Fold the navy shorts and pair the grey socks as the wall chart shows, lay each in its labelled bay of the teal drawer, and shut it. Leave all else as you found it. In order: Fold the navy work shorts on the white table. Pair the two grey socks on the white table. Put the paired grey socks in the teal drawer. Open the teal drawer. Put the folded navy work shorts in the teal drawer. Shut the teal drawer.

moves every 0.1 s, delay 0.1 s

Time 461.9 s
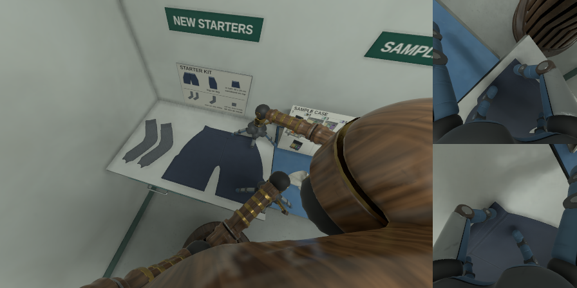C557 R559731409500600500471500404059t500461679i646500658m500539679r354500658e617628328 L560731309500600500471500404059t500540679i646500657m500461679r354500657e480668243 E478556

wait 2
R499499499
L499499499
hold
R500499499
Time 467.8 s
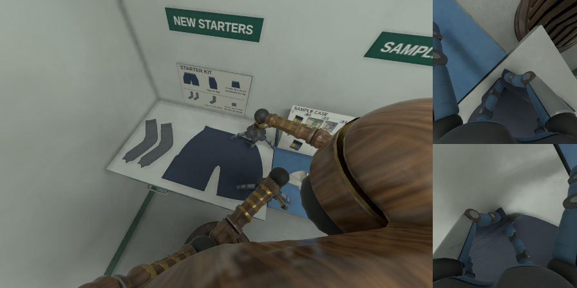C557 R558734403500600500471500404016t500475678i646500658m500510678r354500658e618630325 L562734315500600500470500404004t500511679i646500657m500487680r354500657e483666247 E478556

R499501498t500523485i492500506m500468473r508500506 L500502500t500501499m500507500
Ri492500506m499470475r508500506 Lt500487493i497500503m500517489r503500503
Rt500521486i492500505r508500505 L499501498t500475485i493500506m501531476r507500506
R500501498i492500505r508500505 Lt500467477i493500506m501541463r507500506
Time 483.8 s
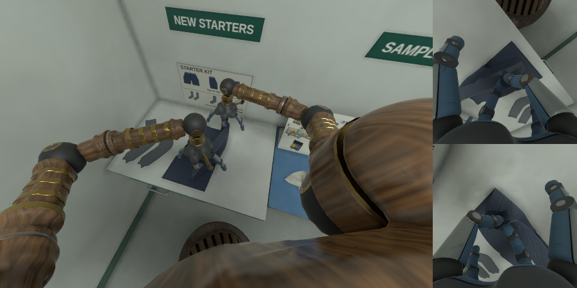C557 R510698418500600500471500404001t500482675i615500677m501502673r384500677e594618354 L477678340500600500471500404000t500509679i616500677m499489680r384500677e380612307 E478556

R517498493 L530496489
R516498493 L527497490
R513498494e508497497 L522497491
R509499495 L515497493
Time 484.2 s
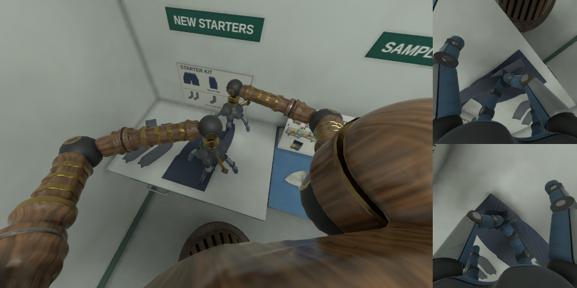C557 R518697415500600500470500404001t500482675i615500677m501502673r384500677e601618350 L491677335500600500471500404000t500509679i616500677m499489680r384500677e391612313 E478556

R505498497 L509498495
R500499498 L501500498
R496500500 L493502500
R491501501 L486503502
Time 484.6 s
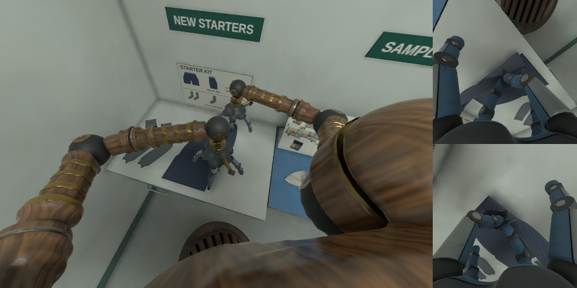C557 R521697414500600500470500404001t500482675i615500677m501502673r384500677e603618349 L496676334500600500471500404000t500509679i616500677m499489680r384500677e394613315 E478556

R487501503 L481505504
R484503503 L476506506e481498491
R483504504 L473507506e479497490
R482504504 L472508507e477499488
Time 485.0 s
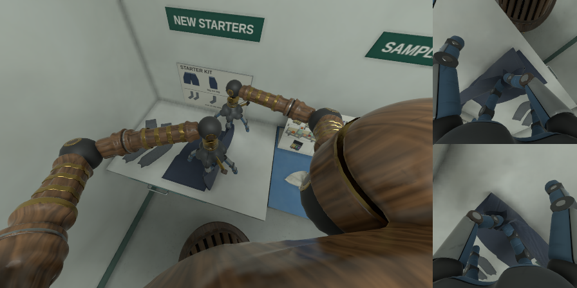C557 R516699415500600500470500404001t500482675i615500677m501502673r384500677e599618351 L489679336500600500471500404000t500509679i616500677m499489680r384500677e388613311 E478556

R483504504 L472510507
R484504503 L473510506
R484505503 L475510505
R485506503 L475511506
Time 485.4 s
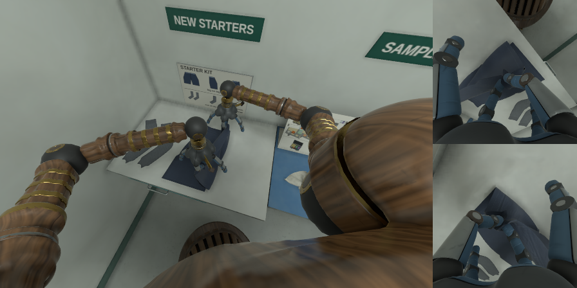C557 R510701417500600500470500404001t500482675i615500677m501502673r384500677e592619354 L478682339500600500471500404000t500509679i616500677m499489680r384500677e378614305 E478556

R486507502 L475513506
R487507502 L474516506e485500488
R486508502 L474517506
R487509503 L474518507
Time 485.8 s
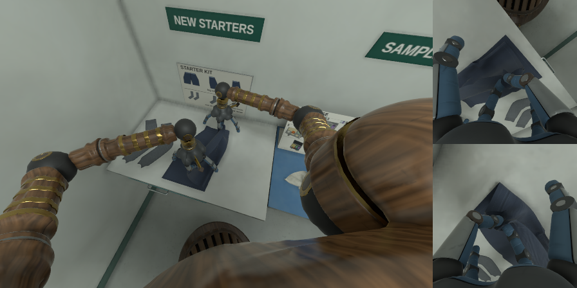C557 R503705419500600500470500404001t500482675i615500677m501502673r384500677e586620357 L466690343500600500471500404000t500509679i616500677m499489680r384500677e371615299 E478556

R487510502 L475520506
R488511502 L476520506
R488511502 L477520505
R490511502 L479520505
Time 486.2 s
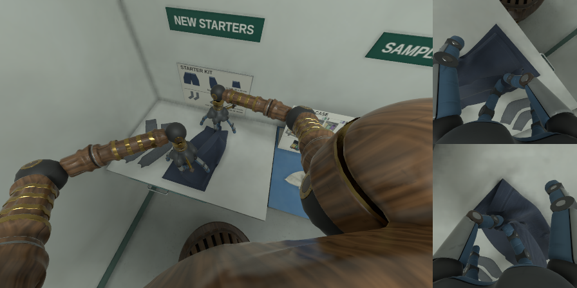C557 R498710421500600500471500404001t500482675i615500677m501502673r384500677e580622358 L455699346500600500471500404000t500509679i616500677m499489680r384500677e366617293 E478556

R490511501 L481520503e494502493
R491511501 L483519503
R491511501 L483519504
R492511502 L484521503
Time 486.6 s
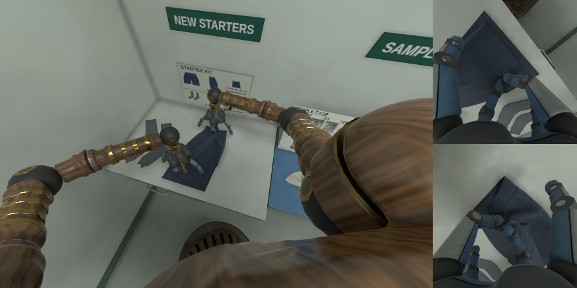C557 R493715422500600500471500404001t500482675i615500677m501503673r384500677e574624359 L447708349500600500471500404000t500509679i616500677m499489680r384500677e363618289 E478556

R492512501 L485521503
R492513501e483501503 L486521503
R493513501 L487520502
R495510500 L489518502
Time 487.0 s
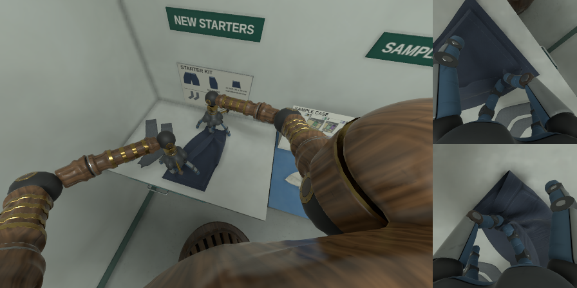C557 R490721423500600500470500404001t500482675i615500677m501503673r384500677e569626359 L440718351500600500471500404000t500509679i616500677m499489680r384500677e362622286 E478556

R497509500 L492515501
R497506500 L494511500
R498504500 L496508499
hold
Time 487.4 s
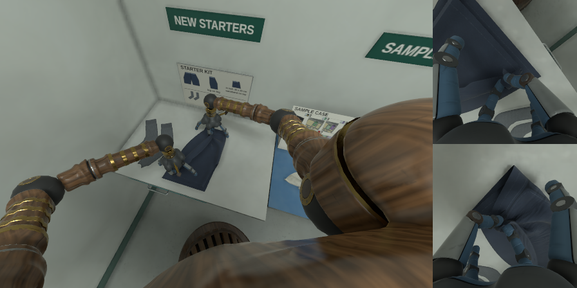C557 R488726424500600500470500404001t500482675i615500677m501503673r384500677e565627359 L436725352500600500471500404000t500509679i616500677m499489680r384500677e363624284 E478556

L500500499
hold
hold
R500499499
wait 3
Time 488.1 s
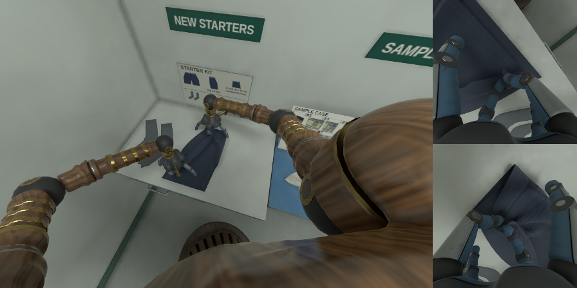C557 R487727424500600500470500404001t500482675i615500677m501503673r384500677e565627359 L436726352500600500471500404000t500509679i616500677m499489680r384500677e363625283 E478556

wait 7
Rm499472475 Lt500471479m501542465
Rt500511492i508500496m499485486r492500496 Lt500484487i508500496m501528477r492500496
Rt500493500i517500491m499514500r483500491 Lt500510497i520500489m501496494r480500489
Rt500480503i522500487m499534505r479500487 Lt500528501i522500487m501473500r478500487
Rt500477505i519500488m499537507r482500488 Lt500526501i519500487m500469501r481500487
Rt500485503i513500490r486500489 Lt500521502i513500490r487500490
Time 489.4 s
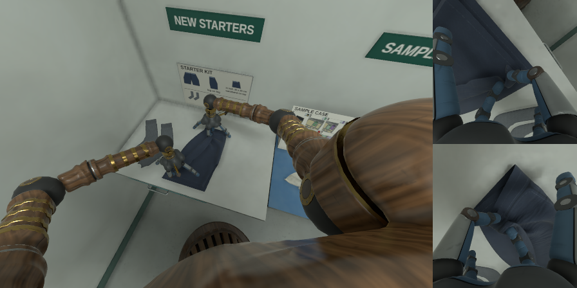C557 R487727424500600500470500404035t500469677i635500667m500523676r366500667e565627359 L436726352500600500471500404032t500527678i636500666m500476677r364500666e363625283 E478556

Rt500495501i508500493m500511502r491500492 Lt500508501m500490501
Rm500502500 Lt500503501
Rt500501500i505500496r495500496
Rr495500496
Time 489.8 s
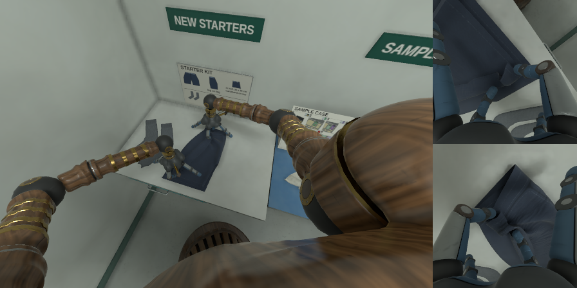C557 R487727424500600500471500404061t500459679i642500661m500540679r359500662e565627359 L436726352500600500471500404061t500540679i646500658m500460679r354500658e363625284 E478556

Ri503500497
hold
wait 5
R500498499 L499498499
R499496499 L498496499e499495504
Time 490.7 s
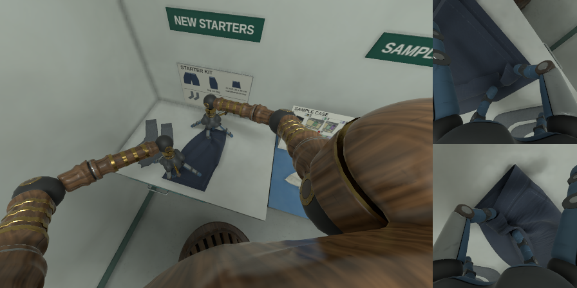C557 R487727424500600500471500404060t500460679i646500657m500540678r354500658e565627359 L436726352500600500471500404061t500540679i646500657m500460679r354500658e363625284 E478556

R498493500 L497494499500501500500
R497491500 L497492499
R496489500 L495490500
R496487500 L494489500
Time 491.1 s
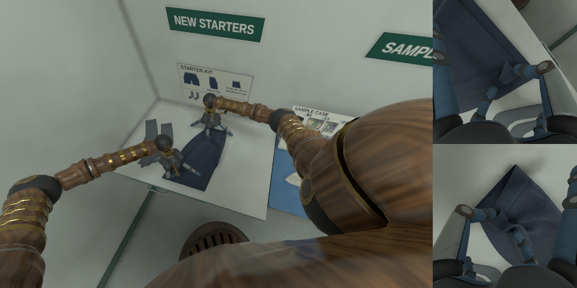C557 R487724425500600500471500404060t500460679i646500657m500540678r354500658e565626360 L435724352500600500470500404061t500540679i646500657m500460679r354500658e361623284 E478556

R495486501 L493488499
R495486501 L493487499
R494486501 L493487500
R494486501 L493487501
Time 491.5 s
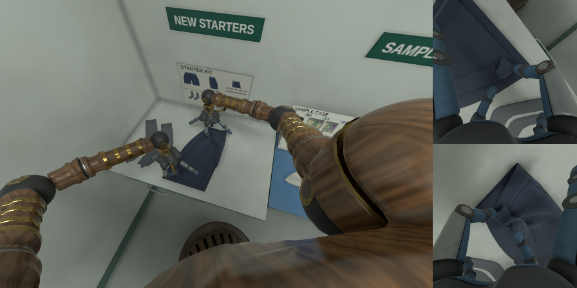C557 R485719425500600500470500404060t500460679i646500657m500540678r354500658e565624361 L432719352500600500470500404061t500540679i646500657m500460679r354500658e359620283 E478556

R493486501 L492486501
R493486501 L491486501
R493485501e490491507 L491486501
R493485502e489489508 L491486501
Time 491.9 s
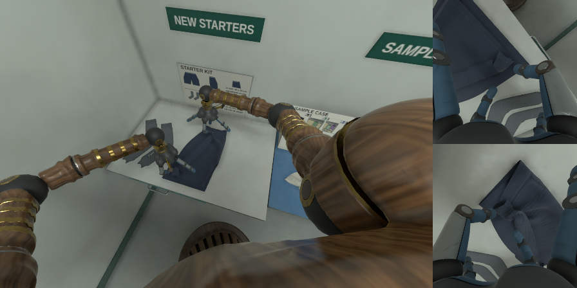C557 R482713426500600500471500404060t500460679i646500657m500540678r354500658e563622363 L429713353500600500470500404061t500540679i646500657m500460679r354500658e356617282 E478556

R492485502 L491485501
R492485502 L491485501
R493487501499500500500 L492487501e496490502
R494489501 L493489501
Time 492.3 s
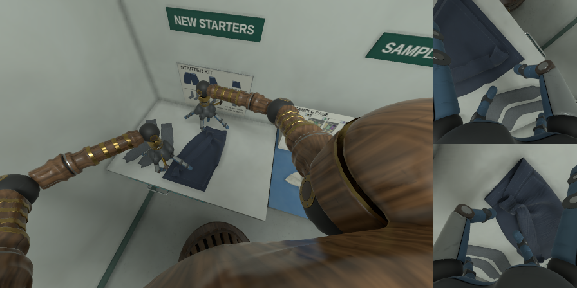C557 R478707428500600500470500404060t500460679i646500657m500540678r354500658e561618365 L425707354500600500470500404061t500540679i646500657m500460679r354500658e353614281 E478556

R496491501 L494492501
R497493500 L496494500
hold
L500498499
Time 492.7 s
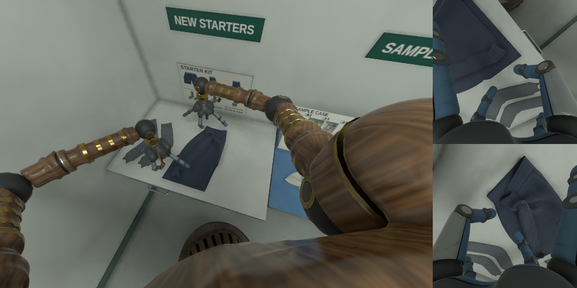C557 R477703429500600499470499404060t500460679i646500657m500540678r354500658e559616366 L422703355500600500470500404061t500540679i646500657m500460679r354500658e352611280 E478556

hold
R500499499
Rt500496500m500503500 L501500499t500503500m500498500
R502499497t500491500m500509500 L505500499t500508500m500492500
R505500494t500486500m500514500 L510500498t500513500m500487500
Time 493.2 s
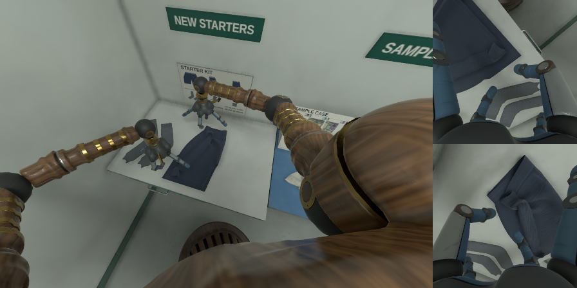C557 R476703428500600499470499404064t500458679i646500657m500541678r354500658e559616366 L422703355500600500471500404063t500542679i646500657m500459679r354500657e352611281 E478556

R508501492 L517501497t500511500m500488500
R511502490 L522503497
R514503488 L527504498
R514505486501500500500 L529506498e517506517
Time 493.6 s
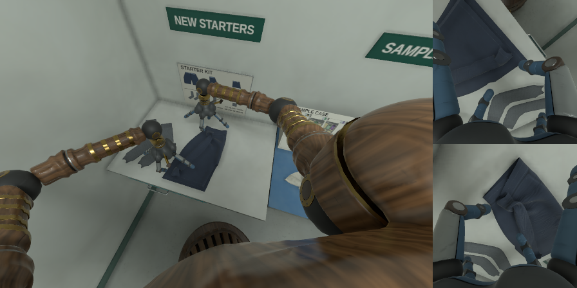C557 R480704425500600500470500404089t500446679i646500657m500554679r354500658e563617365 L430704354500600500471500404088t500554679i646500657m500446679r354500657e355613283 E478556

R514508486 L529507497
R514509486 L528508497
R514508487 L527509497
R513509487e509504495 L525510497
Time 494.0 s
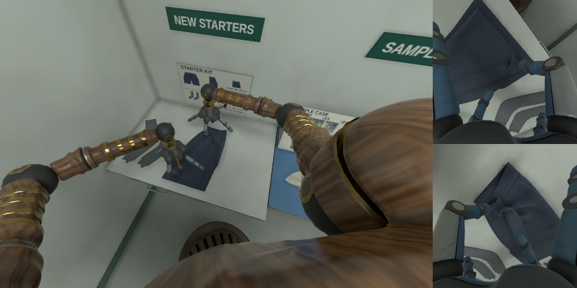C557 R486707419500600501470501404089t500446679i646500657m500554679r354500658e571621361 L443707353500600500471500404089t500554679i646500657m500445679r354500658e362616289 E478556

R513511488 L522511498
R512512488 L521513498
R511514488 L520514498
R511515489500500499500 L518515498e516508509
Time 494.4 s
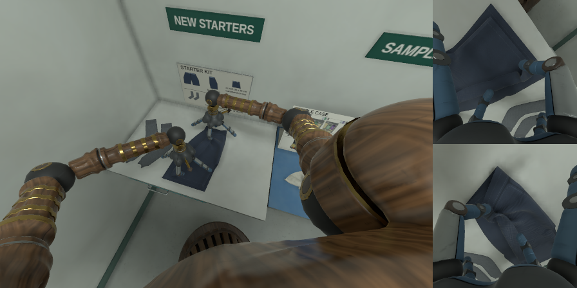C557 R492713415500600500470500404089t500446679i646500657m500554679r354500658e577624358 L453713353500600500471500404089t500554679i646500657m500445679r354500657e369621294 E478556

R510514490 L516515497
R507512492 L511513498
R505509494 L507509498
R503506495 L505506499
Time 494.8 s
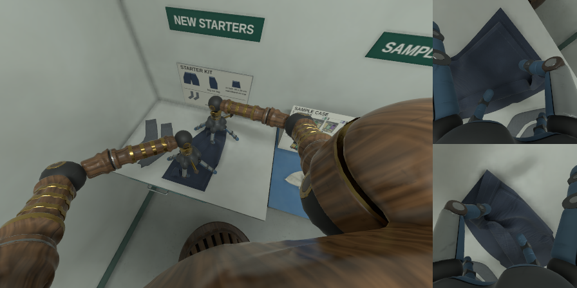C557 R495719411500600500470500404089t500446679i646500657m500554679r354500658e581628354 L459720353500600500471500404089t500554679i646500657m500445679r354500657e375624296 E478556

R502503497 L503503499
hold
hold
hold
R499500498500499500500 L499501499500502500500
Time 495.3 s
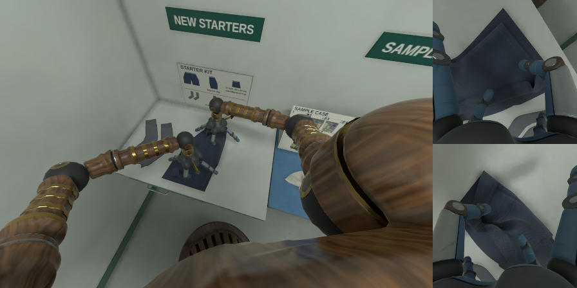C557 R497721411501600500470500404089t500446679i646500657m500554679r354500658e581629353 L460721353500600500470500404089t500554679i646500657m500445679r354500657e376625296 E478556

R500501498500497500500 L500502499500504500500
R501503498500495500500 L500503500500505500500
R501505497500494500500 L500505500500506500500
R501507496500492500500 L500507500501508500500
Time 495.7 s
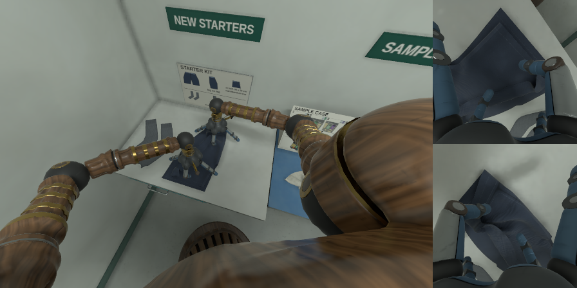C557 R497722410500600500475500403089t500446679i646500657m500554679r354500658e581629353 L461722353500600500466500406089t500554679i646500657m500445679r354500657e377625297 E478556

R502508496500491500500 L500508500501509500500
R502508497500490500500 L500509501500509500500
R502508497500490500500 L501509500500510500500
R502508496500490500500 L501509500500510500500e505497506
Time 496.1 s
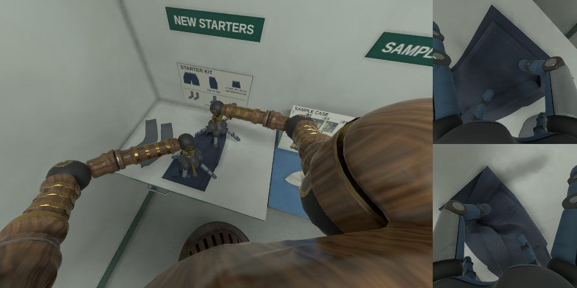C557 R497725409500600500486500401089t500446679i646500657m500554679r354500658e582629353 L461725354500600500455500411089t500554679i646500657m500445679r354500657e378625298 E478556

R502508496500490501500 L501508501500510500500
R501507497501491501500e498498502 L500508501501510500500
R501507497501492500500 L500508501501509500500
R497504498500494500500 L496505501500505500500
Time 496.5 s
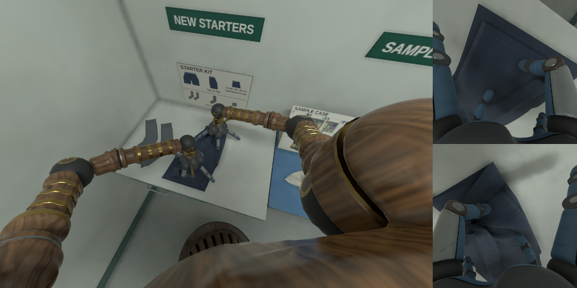C557 R498729408500600500502500400089t500446679i646500657m500554679r354500658e582629353 L461730355500600500442500419089t500554679i646500657m500445679r354500657e380624300 E478556

R493501500 L493501501
R491499501 L490499501
R491498501 L490499501
R492498501 L491499502
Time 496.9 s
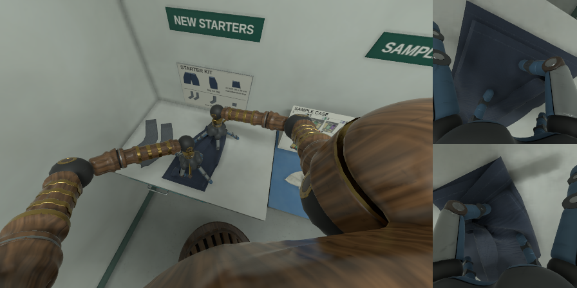C557 R497732408500600500509500400089t500446679i646500657m500554679r354500658e580629354 L459732356500600500437500423089t500554679i646500657m500445679r354500657e379624299 E478556

R492499501 L491499502
R492499501 L491499502
R491499501 L491500502
R491499501 L491500501
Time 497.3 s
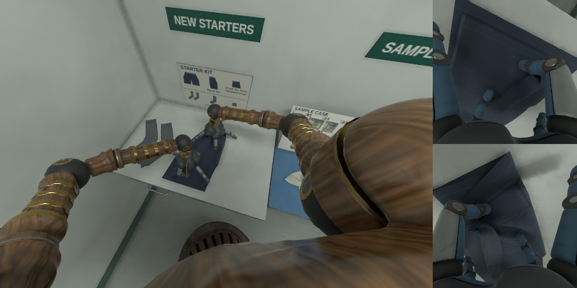C557 R493731410500600500509500400089t500446679i646500657m500554679r354500658e576629355 L455732357500600500437500423089t500554679i646500657m500445679r354500657e377623298 E478556

R492499501 L490499501
R492499502 L490499502
R492499502 L491499502
R492499501 L491499501
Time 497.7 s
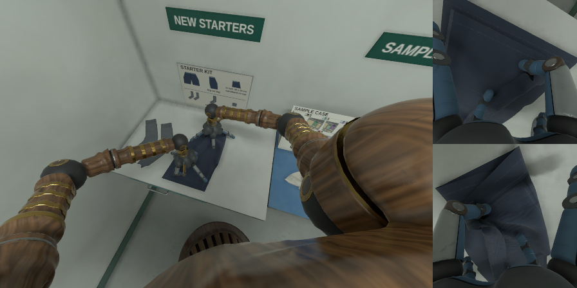C557 R489732411500600500509500400089t500446679i646500657m500554679r354500658e573629356 L451732358500600500437500423089t500554679i646500657m500445679r354500657e376623297 E478556

R492499501 L491499501e497496500
R492499501 L491499501
R492499502 L491499501
R491499502 L491500501
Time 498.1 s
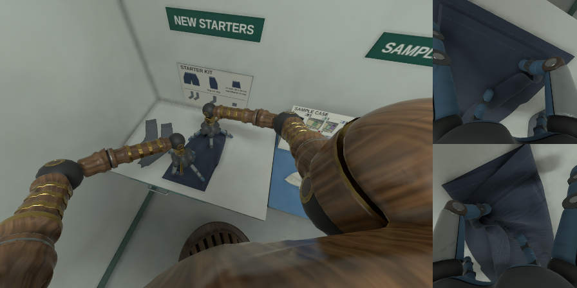C557 R486732412500600500509500400089t500446679i646500657m500554679r354500658e569629357 L447732359500600500437500423089t500554679i646500657m500445679r354500657e374622297 E478556

R492498502 L491500501
R492498502 L491499501
R492499502 L490499501
R492499503 L490499501
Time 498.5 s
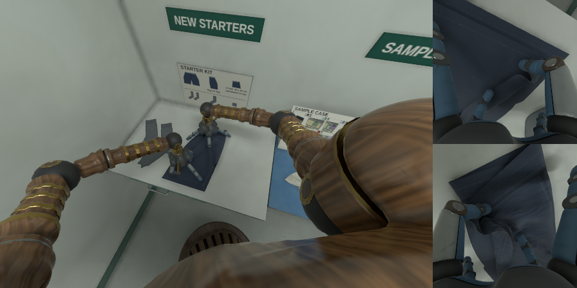C557 R482732413500600500509500400090t500446679i646500657m500555679r354500658e565628358 L443732360500600500437500423089t500554679i646500657m500445679r354500657e372621295 E478556

R492499503 L491499501
R492499502 L491499501
R492499502 L491500501
R492499502 L491500501
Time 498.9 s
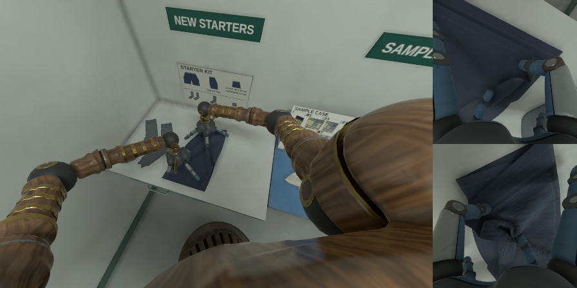C557 R479732415500600500509500400090t500446679i646500657m500555679r354500658e561628359 L440732361500600500437500423089t500554679i646500657m500445679r354500657e370621294 E478556

R492499502m500500501 L491499501
R493499502 L491499501
R493499502 L491499501e498497501
R493499502 L492499501e498497501
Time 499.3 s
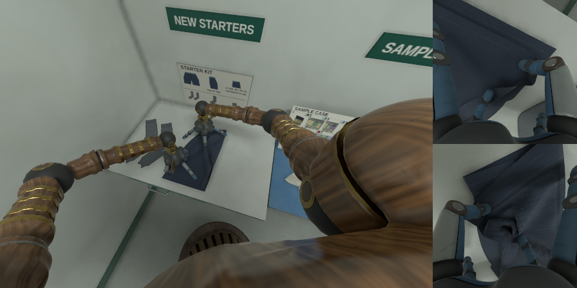C557 R476732416500600500509500400091t500446679i646500657m500556679r354500658e557627360 L436732362500600500437500423089t500554679i646500657m500445679r354500657e369620293 E478556

R494499502 L494499501e499499500
R496499501m499498499 L496499500
R497499500 L497499499
L498499499
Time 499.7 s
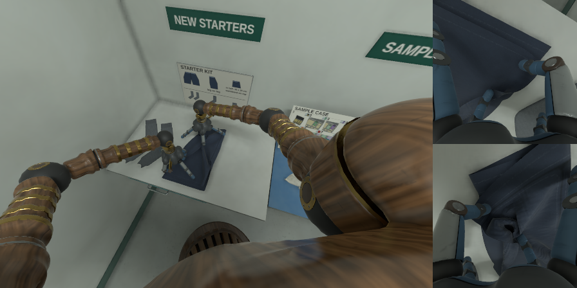C557 R473732418500600500509500400091t500446679i646500657m501556679r354500658e554627360 L433732363500600500437500423090t500554679i646500657m500445679r354500657e367619293 E478556

Rm498499500
hold
hold
R502499498
R503499498
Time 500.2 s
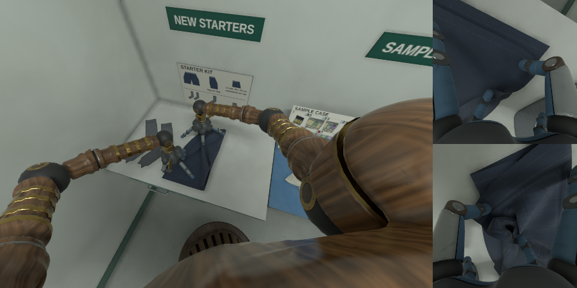C557 R472732418500600500509500400090t500446679i646500657m500555679r354500658e554627360 L432732363500600500437500423090t500554679i646500657m500445679r354500657e367619293 E478556

R505499497
R507498496
R508498495
R509498495m501500500
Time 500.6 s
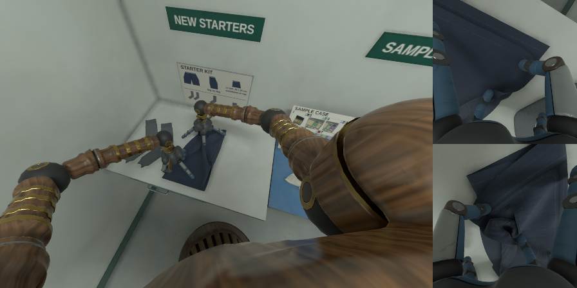C557 R475731417500600500509500400089t500446679i646500657m499554679r354500658e557627360 L432732363500600500437500423090t500554679i646500657m500445679r354500657e367619293 E478556

R509499495
R509498496e503497501
R509497496500501499500
R508496496
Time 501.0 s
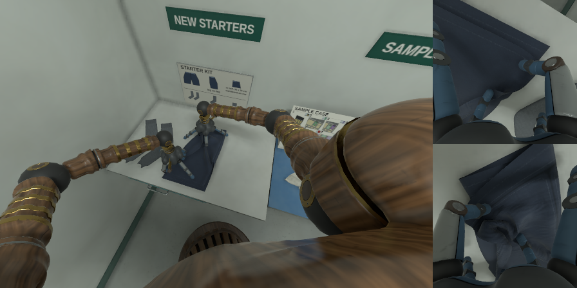C557 R479731415500600500509500400089t500446679i646500657m500554679r354500658e561628359 L432732363500600500437500423090t500554679i646500657m500445679r354500657e367619293 E478556

R508493496500500500500
R508488497
R507485497
R507484496
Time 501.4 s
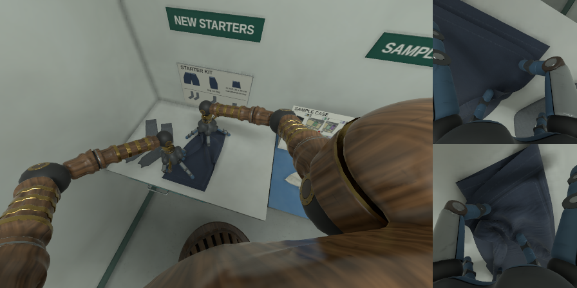C557 R482728414500600500508500400089t500446679i646500657m500554679r354500658e566627359 L432732363500600500437500423090t500554679i646500657m500445679r354500657e367619293 E478556

R506483497500501500500
R506483498500502500500
R506483499499503500500
R506482501499504499500
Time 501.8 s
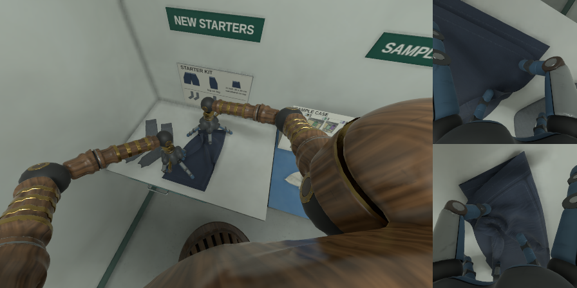C557 R485721414500600501507501400089t500446679i646500657m500554679r354500658e571625359 L432732363500600500437500423090t500554679i646500657m500445679r354500657e367619293 E478556

R506480503500505499500
R506480504500504500500
R505482503500503500500
R504484503500503500500e501491505
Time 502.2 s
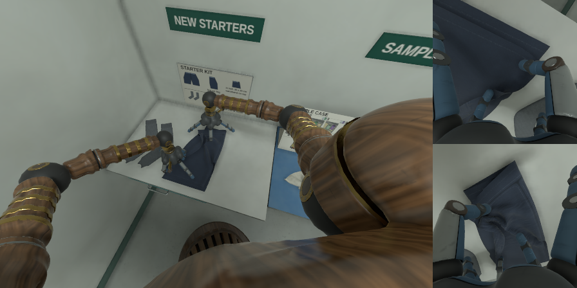C557 R488713415500600500500500400089t500446679i646500657m500554679r354500658e575622360 L432732363500600500437500423090t500554679i646500657m500445679r354500657e367619293 E478556

R503487503500503500500
R502491502
R501495500
hold
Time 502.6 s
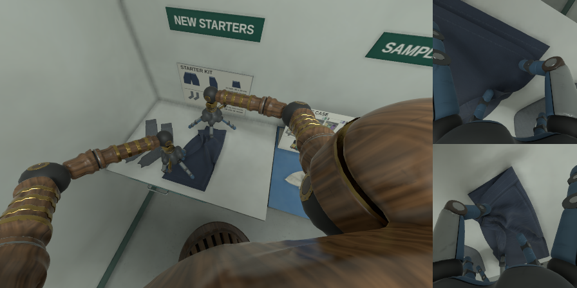C557 R489708417500600500496500400089t500446679i646500657m500554679r354500658e576619361 L432732363500600500437500423090t500554679i646500657m500445679r354500657e367619293 E478556

hold
hold
R498499499500503500500t500505500m500494500
R497499501500506500500t500511500m500488500 L498500499
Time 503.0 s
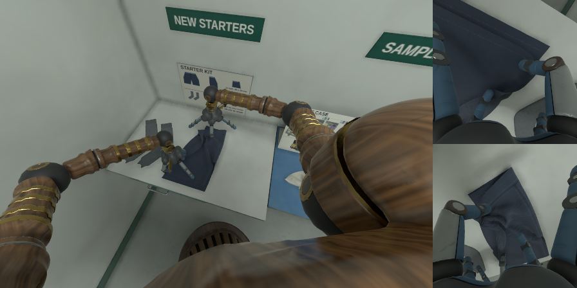C557 R489708417500600500496500400089t500446679i646500657m500554679r354500658e577619361 L432732363500600500437500423090t500554679i646500657m500445679r354500657e367619293 E478556

R496499502500508500500t500512500m500488500 L497500500
R494500503500511500500t500512500m500487500 L496499500
R493500505500514500500t500512500m500487500 L495499500
R492499506500516500500t500511500m500488500 L495499501
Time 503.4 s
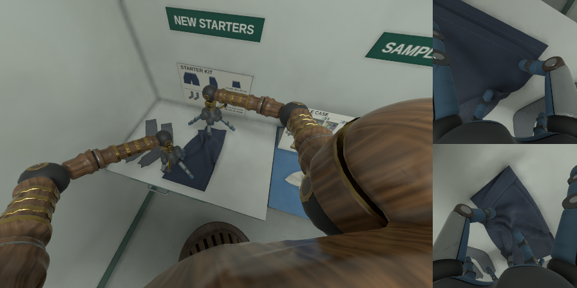C557 R487708419500600500481500402059t500461679i646500657m500539679r354500658e574620361 L431732363500600500437500423090t500554679i646500657m500445679r354500657e367619292 E478556

R491499506500517499500t500507497i498500502m500488495r501500501 L495499501
R492500506501517499500t500501500i500500501m500497499r500500499 L495499500
R492500506501517500500t500503499i499500501m500494498r501500500 L494500500
R492499505500517500500t500512495i497500503m500484493r504500504 L494500501
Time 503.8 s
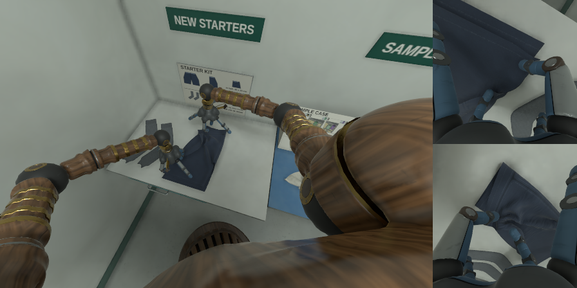C557 R484708422501600500456500410040t500469678i646500658m500528677r355500658e569621362 L428732364500600500437500423090t500554679i646500657m500445679r354500657e366619292 E478556

R492499505500517500500t500499501i501500499m500502501r499500499e484499504 L495499501
R492501505501517500500t500504499i500500499m500495498r502500502 L495499501
R493500506501516500500t500494504i502500498m500510505r498500498 L495499501
R493500505500516500500t500497502i502500498 L494499501
